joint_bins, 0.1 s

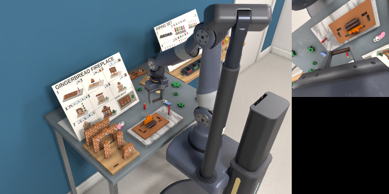R joints -3 15 114 0 52 15, 368 16 125, 0 0 -100, 21 98 0, 59. Torso joints 525. Base. Camera -394 841 1060, 55 -54 -63, -70 -71 0

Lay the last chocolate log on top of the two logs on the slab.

118 122 133 128 129 126 127 128 128 128 128
